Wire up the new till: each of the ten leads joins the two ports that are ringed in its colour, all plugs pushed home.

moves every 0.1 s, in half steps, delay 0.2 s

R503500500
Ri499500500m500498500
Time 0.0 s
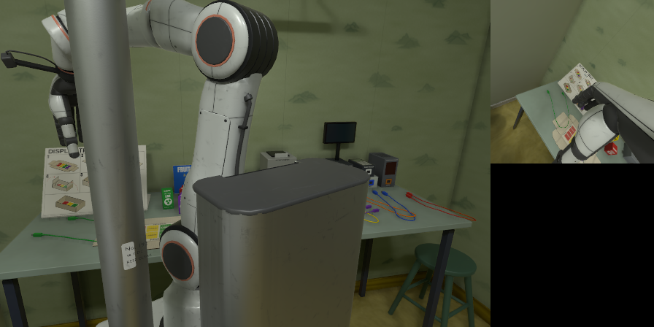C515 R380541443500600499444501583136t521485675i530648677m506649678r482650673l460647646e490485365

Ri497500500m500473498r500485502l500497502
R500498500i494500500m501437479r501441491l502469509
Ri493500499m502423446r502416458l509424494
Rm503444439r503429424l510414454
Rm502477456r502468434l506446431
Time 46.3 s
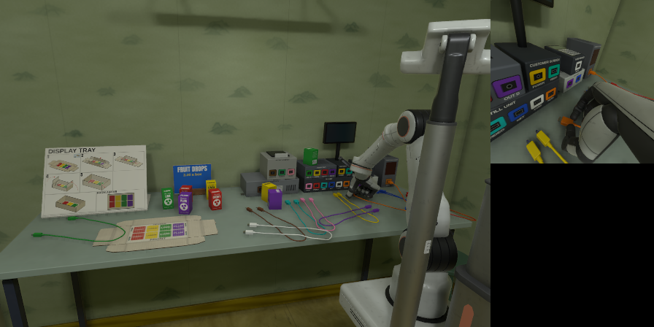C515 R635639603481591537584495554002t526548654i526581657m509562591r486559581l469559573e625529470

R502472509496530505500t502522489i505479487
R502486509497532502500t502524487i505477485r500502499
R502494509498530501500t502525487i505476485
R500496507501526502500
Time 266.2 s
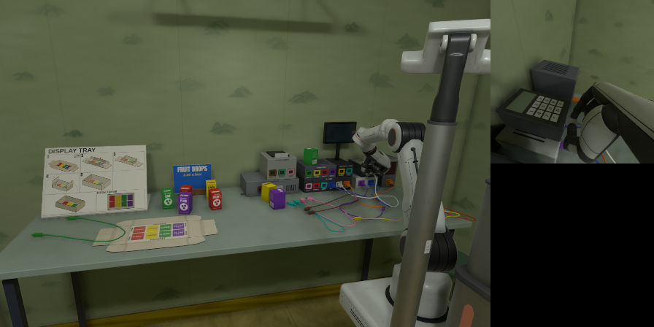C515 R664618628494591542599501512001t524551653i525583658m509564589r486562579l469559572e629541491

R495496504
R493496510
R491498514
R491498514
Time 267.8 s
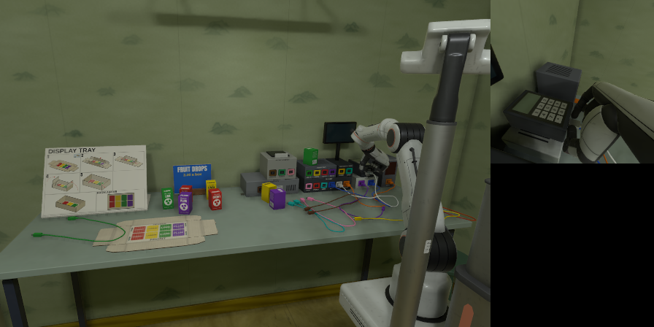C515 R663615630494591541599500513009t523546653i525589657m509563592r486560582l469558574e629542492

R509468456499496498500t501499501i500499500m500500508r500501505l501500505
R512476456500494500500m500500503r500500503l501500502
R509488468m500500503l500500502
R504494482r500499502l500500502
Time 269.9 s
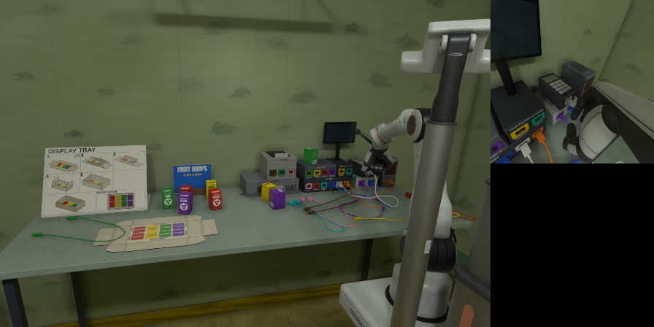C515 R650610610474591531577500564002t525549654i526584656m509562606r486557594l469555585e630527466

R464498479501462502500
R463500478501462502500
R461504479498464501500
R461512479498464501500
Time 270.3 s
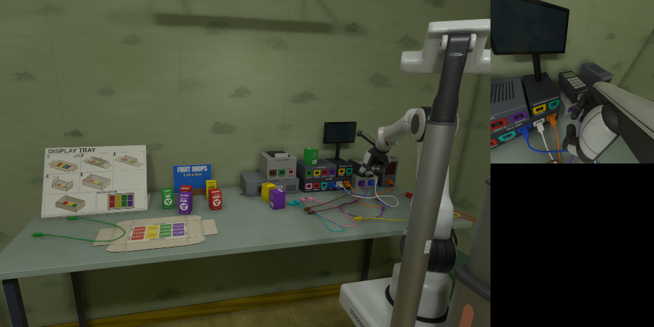C515 R641610605466591523557500582003t524549655i525584657m509562606r486557594l469555585e630526462

R461518479500462503500
R461520479500462503500
R463520481500464503500
R461520479500464503500
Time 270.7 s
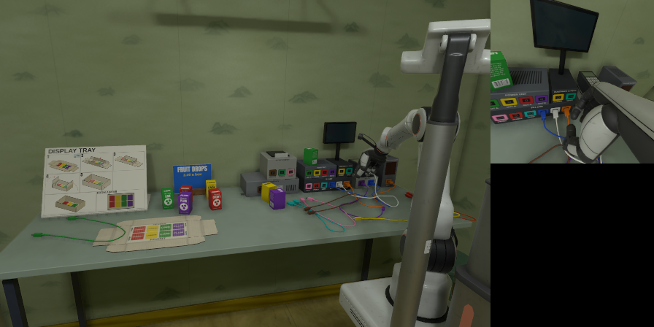C515 R633613600461591513532501595003t524549655i525584657m509562606r486557594l469555585e631526462

R461520479500462503500
R461520479500462503500
R461522479500464503500
R461526479500464503500
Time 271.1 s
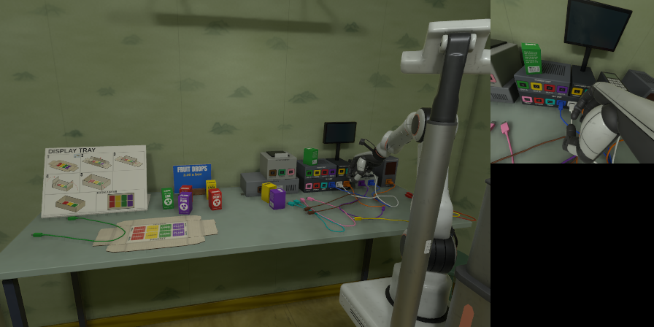C515 R624618596459591502505501600003t524549655i525584657m509562606r486557594l469555585e632527465

R464534482500464503500
R468538484500468503500
R472536483498472501500
R476528485498476501500
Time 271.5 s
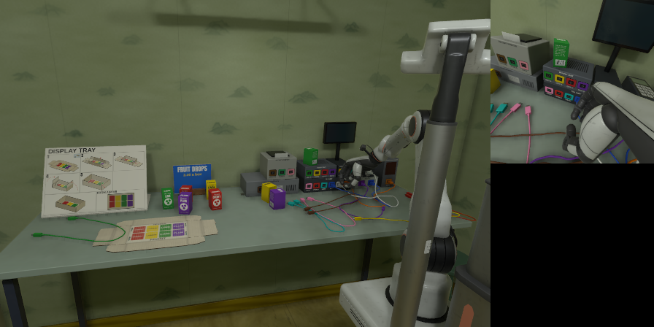C515 R616624591460591491479501598003t524549655i525584657m509562606r486557594l469555585e633530471

R483520491500482503500
R488516494500488503500
R494508495500494500500
R498500497500498500500
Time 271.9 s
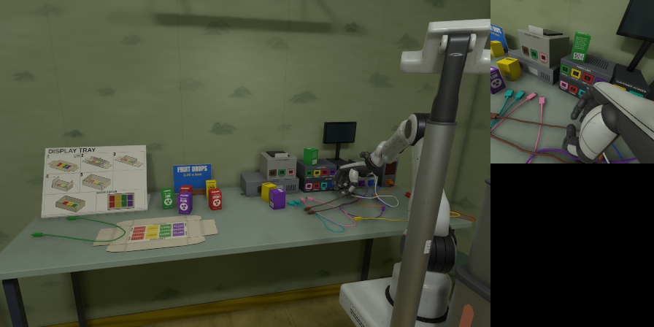C515 R611630588461591483462501593003t524549655i525584657m509562606r486557594l469555585e634532477

hold
hold
R490510497500492500500
R480520497500484500500
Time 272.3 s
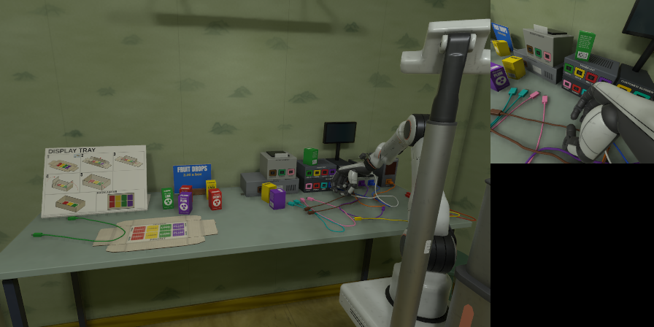C515 R610632588462591482458501591003t524549655i525584657m509562606r486557594l469555585e634533478

R480530497500486500500
R488532497501492502500
R493530498501496502500
R499522498
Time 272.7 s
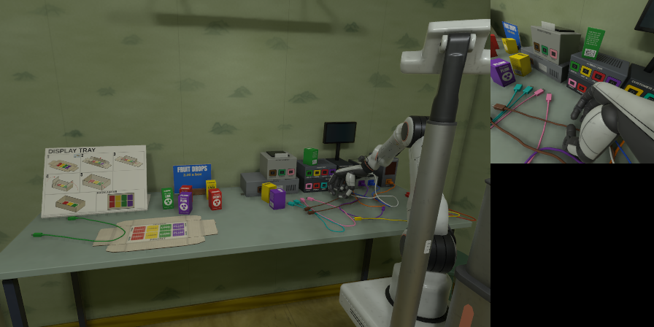C515 R607636587464591479451501587003t524549655i525584657m509562606r486557594l469555585e634535482

R500512497l501500500
hold
hold
hold
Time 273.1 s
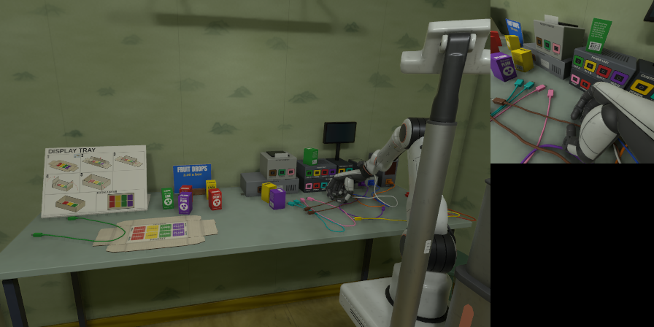C515 R607640587464591478449500586003t525549654i525584657m509562606r486557594l470555585e634537484

Rt500504500i501495500
hold
Ri500495500
Rt499503500i500495500
Ri500495500
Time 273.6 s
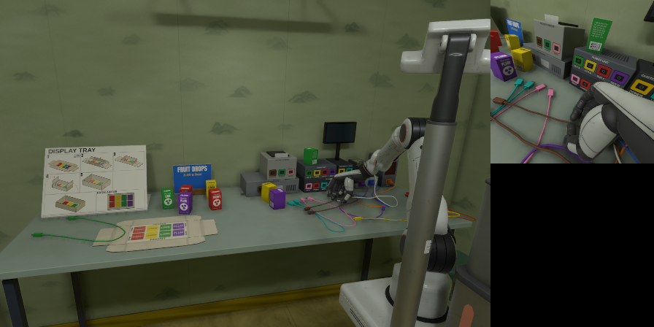C515 R607641587464591478449500586000t525552654i526581657m509562606r486557594l470555585e634537484

Rt499503500i500495500
Rt500503501i501495500
Rt500504500i501495499
Ri501495499
Rt499502499i500497498r500500499
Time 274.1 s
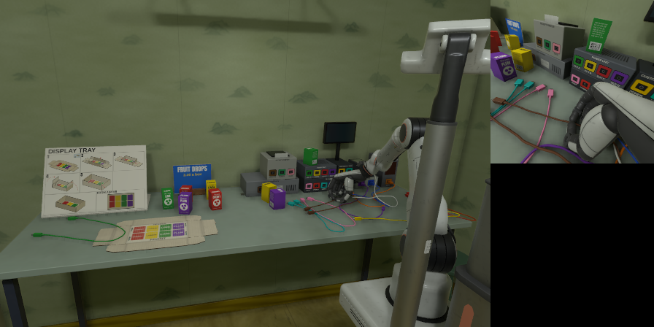C515 R607640587464591479449500586000t525555655i527575657m509562606r486557594l470555585e634537484

Rt500508496i501491495m500500496r500501496l500500497
Rt501514493i503486491m500499495r500500496l501500496
Rt501515492i503485490r500500496
Ri503486491m500500495r500500496l501501496
Rm500500495r500500496
Rr500501496l501501497
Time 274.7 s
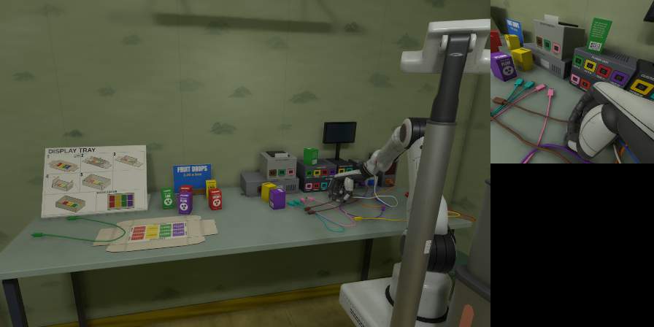C515 R607641587464591478449500586000t526556654i527573657m509561602r486557591l470556582e634537484

Rm500500496r500501496l500501497
Rm500500496r500501496l500501497
Rm500500496r500501496l500501497
Rm500501496r500501496l500501497
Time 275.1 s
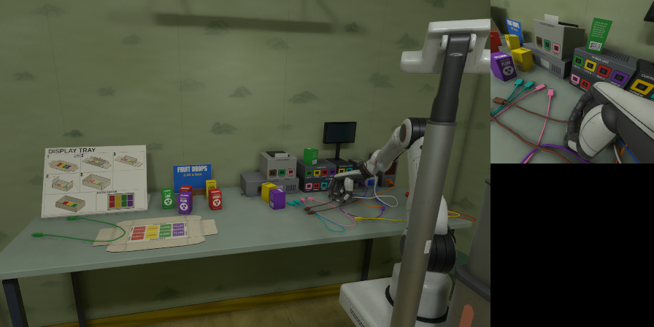C515 R607641587464591478449500586000t526556654i527573657m509561596r486558585l470557577e634537484

Rl500501497
R503490500t500512494i502488493m500501499r500501499l500500499
R510470503t499504497i500498496m500499506r499500504l501499502
R522462509504504492500t499495500i499509499m499500509r499502508l501497508
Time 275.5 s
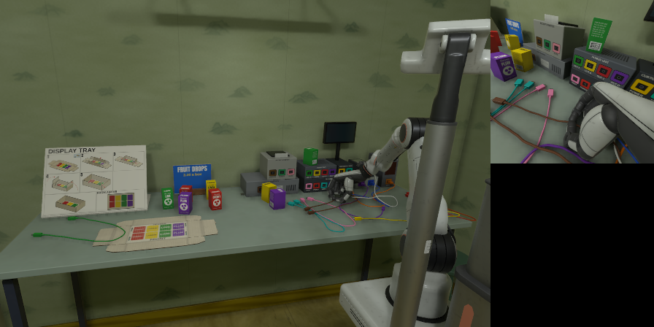C515 R607641587464591478450500586000t526556654i527573657m509562591r486559581l469559573e634537484

R537474515508510481500t499491501i498512500m499499508r500498510l501497510
R540490520512514476500t499490501i498512501m500500505r500499506
R540504520513512475500t499494501i499506501m500500503r500500503l500500505
R531514514511508479500t500499500i500501500m500500503r500500503
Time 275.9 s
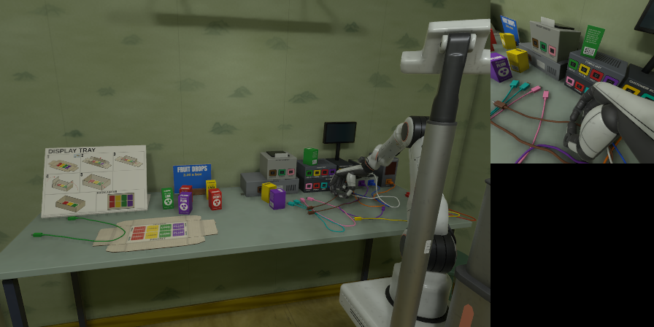C515 R611635590469593482453501588000t525553654i526580656m509562599r486559588l470556580e634535481

R516526505m500500503
R503524500t500501500m500500503l501500500
R499512498m500501503r500499501
Rm500501503
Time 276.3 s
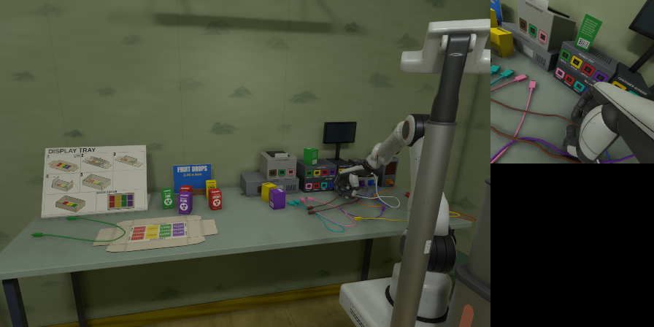C515 R618639593481598490458501591005t524547655i525586656m509561602r486558593l469556585e633533479

R500500497500502500500
hold
Rm499500501
Rt500505500i500495500m499500500
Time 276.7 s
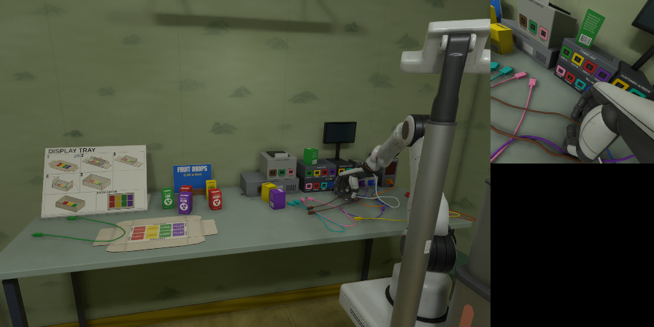C515 R618640593481598491459501591005t524548655i525586656m509562606r486557594l470555585e633533479

hold
Ri500495500m500500499
Rt500503500i501495500
Rt500503500i501495500
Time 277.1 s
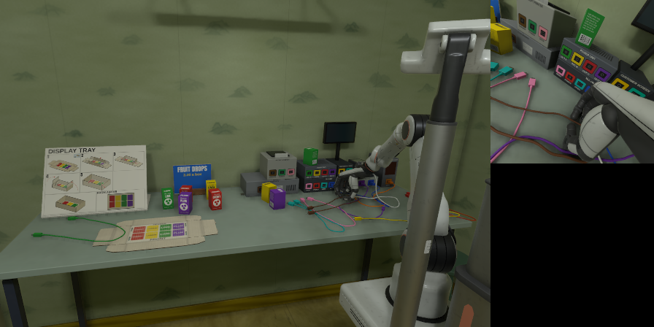C515 R618640593481598491459501591000t524552655i526582657m508562606r486557594l470555585e633533479

Rt500503500i501495500
Rt500504500i500495500
Rt500504500i500495500
Rt500505500i500494499
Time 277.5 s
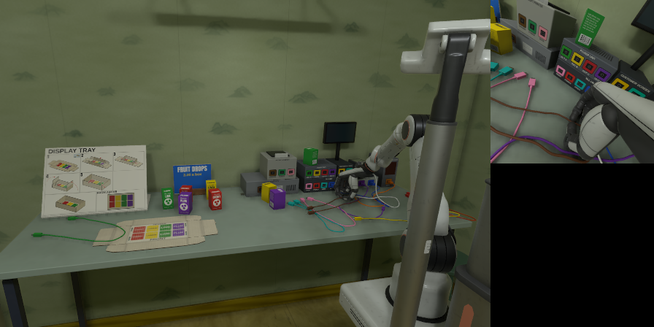C515 R618640593481598491459501591000t524555655i526577658m509562605r486557594l470555585e633533479

Rt500506499i500497499
Rt501506496i501493496m500500499r500500498l500500499
Rt502512493i503487492m500500496r500500496l500500496
Rt503516490i504483489m500500495r500500496l501500496
Ri503484491m500500495r500500496l501501496
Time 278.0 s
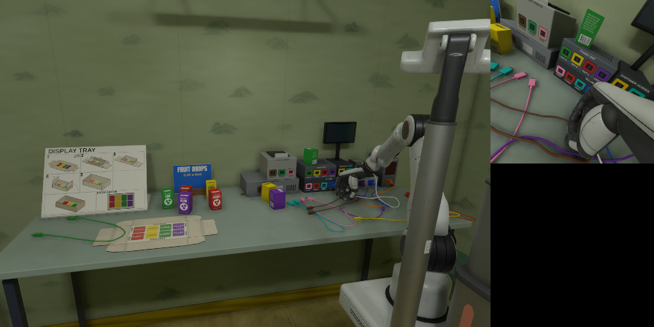C515 R618640593481598491459501591000t524557656i526576658m509561605r486557594l470555584e633533479

Rt502515492m500500495r500500496l501501496
Rm500500496r500500496
Rm500500496r500501496l501501497
Rm500500496r500501496l500501497
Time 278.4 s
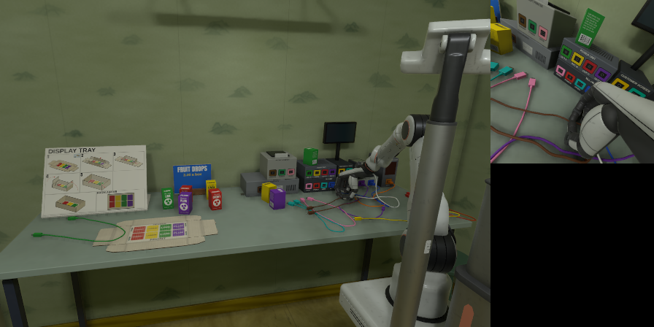C515 R618641593481598491459501591000t525558654i527574656m509562599r486557588l470556579e633533479

Rm500500496r500501496l500501497
Rm500500496r500501496l500501497
Rm500501496
Rr499502498l500501498
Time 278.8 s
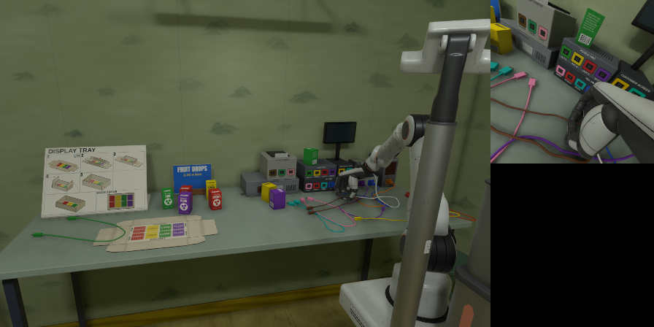C515 R618641593481598491459501591000t525558655i527574657m509562594r486558583l470558575e633533479

Rm500502498l500501499
Rt501513493i502488492m500501500r499501500l500501500
Rt500504496i500497496m500501504r500498503l501499502
Rt500494499i499507499m500499508r500498509l501497508
Rt500490501i499511501m500498509r500499507l501498506
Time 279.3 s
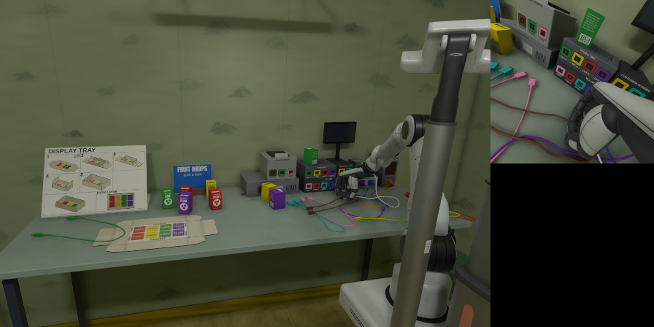C515 R618641593481598491459501591000t525558654i527574657m509564590r486559580l469559573e633533479

Rt500490502i498511501m500499508r500499505l500499504
Ri499508501m500500506r500500503l500500502
Rt500498500i499506500m500500507r500500503l500500502
Rm499501508r500500503l500500502
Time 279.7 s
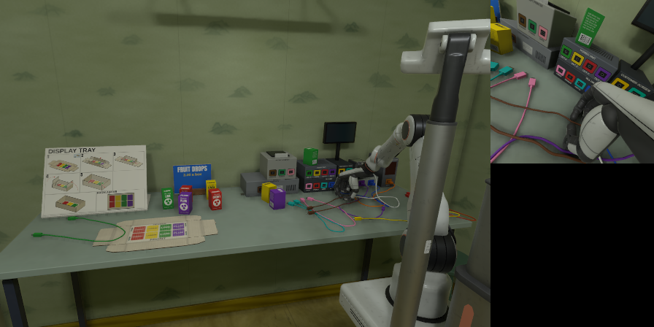C515 R618641593481598491459501591002t525549655i526583656m509562599r486557588l470557579e633533479

Rm499500508r500500504l500500502
R500498500496498498500t500501500i500501501r500500504l500500502
Ri500500501r500500504l501500502
R498500501i500499500m500500502
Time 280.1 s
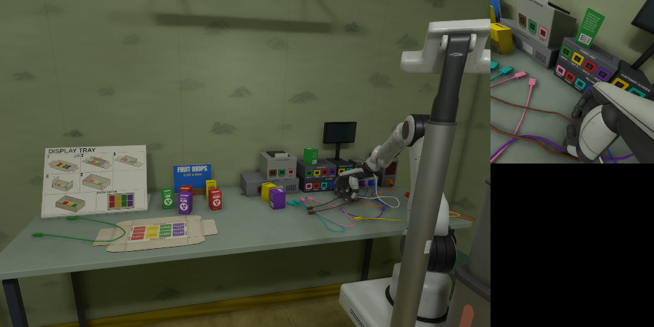C515 R618641593481598491459501591006t524547654i525588656m509562607r486557591l469556582e633533479

R499502498499500498500i500499500m500500501r500501501l501499501
Ri500498500m500501499
R499502498i500499500m500501496r500501499
Rt501505498i501494498m500500495r500500496l500500498
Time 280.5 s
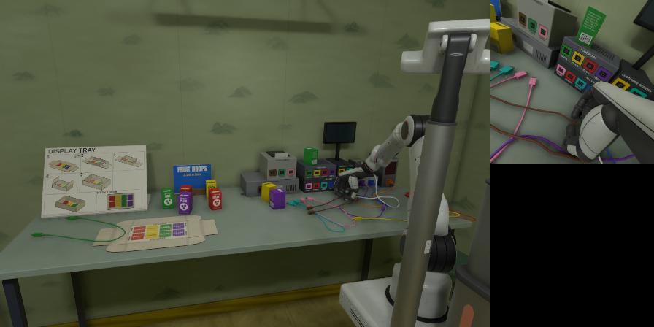C515 R618641593482598489459503591005t525548655i525587656m508561611r486557595l470556584e633534480

Rt501510496i502490496m500499495r500500496l501500496
Rt501510496i502490496m500499495r500500496l501501496
R500502497t499496502i499503502m500501500r500500502l500500502
Rt499491503i498507503l500500503
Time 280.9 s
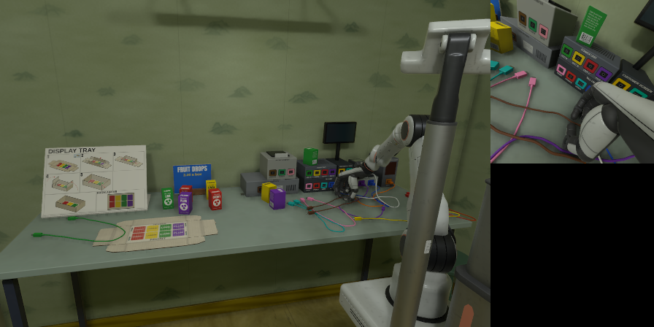C515 R618641593482598489459503591001t525551654i526584656m509562606r486557593l470556583e633534480

Rt499491503i498508503m500501503r499500504
Rl500500501
R500502500r499500502
R500504500i499503502
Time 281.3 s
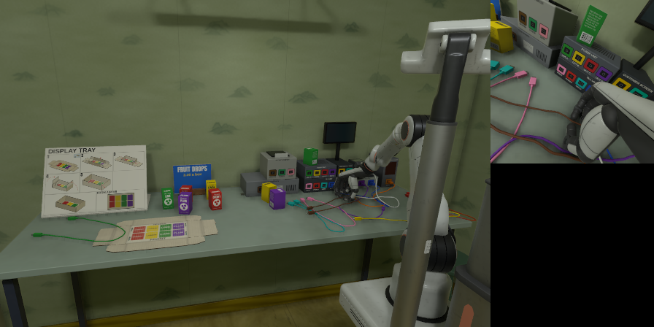C515 R618641593482598489459503591002t525549654i526584656m509562605r486557594l470556584e633534480

R500506500t499498502r500501501
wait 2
Rt500504501i500497501r500500499
Ri500496501
Rt500504500
Rt500503500i501495500
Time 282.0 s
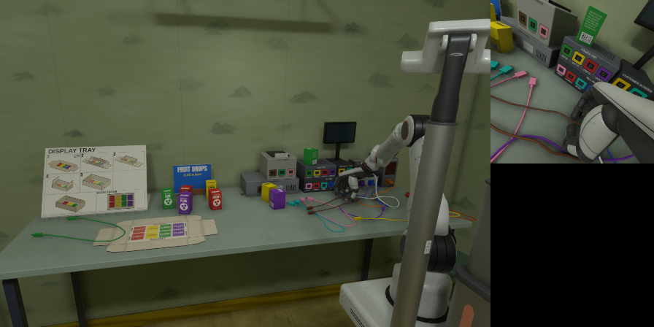C515 R618641593482598489459503591002t525550654i525583656m509562606r486557595l469556584e633534480

hold
Rt499503501i500496501
Ri500496501
Rt499503501i500496501
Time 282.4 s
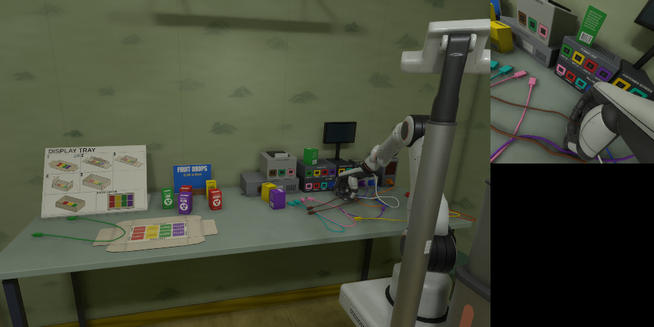C515 R618641593482598489459503591000t525554654i527578656m509562606r486557594l469556584e633534480

Rt500504500i501495500
Ri501495499
Rt500502498i500497498m500500499r500500499
Rt501508496i501492495m500500496r500501496l501500497
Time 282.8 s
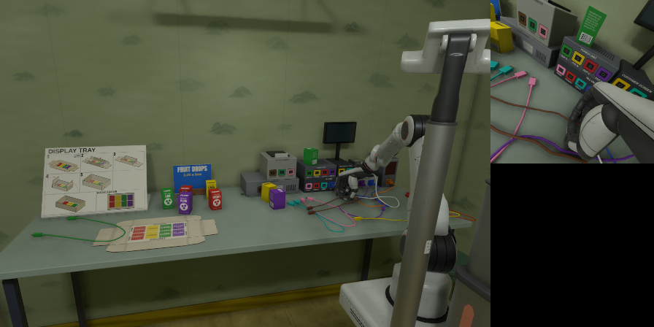C515 R618641593482598489459503591000t525555655i527575657m509562606r486557594l469556584e633534480

Rt501514493i502487492m500499495r500500496l501501496
Rt502515493i503486492m500500495r500500496
Rm500500495r500500496l501501496
Rm500500496r500500496
Rm500500496r500501496l501501497
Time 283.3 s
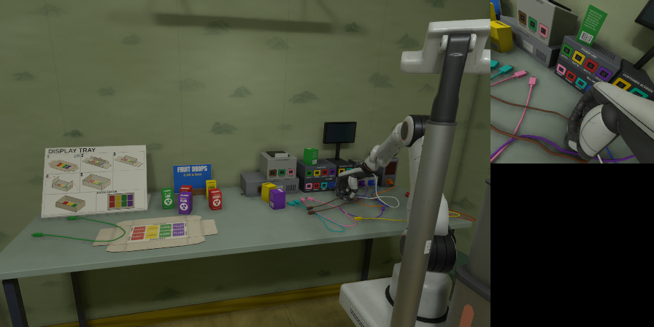C515 R618641593482598489459503591000t525557653i527573655m509562601r486557590l470557581e633534480

Rm500500496r500501496l500501497
Rm500500496r500501496l500501497
Rm500500496r500501496l500501497
Rm500500496r500501496l500501497
